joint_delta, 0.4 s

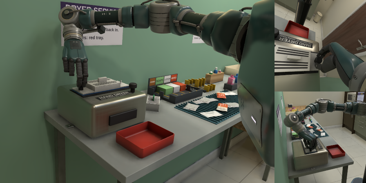R joints 102 50 -113 59 -43 99 66, 541 -317 156, -2 -1 -100, -53 85 0, 20, tips 17 25 124, 24 61 126, 7 60 126, -9 40 58, -21 40 52. Torso joints 706. Base. Camera 221 382 372, 17 -94 -30, -98 -20 8

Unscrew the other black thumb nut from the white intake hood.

R527374412471350662001485t498517495i499489497m499488495r499501499l500500500 T499 B500500500
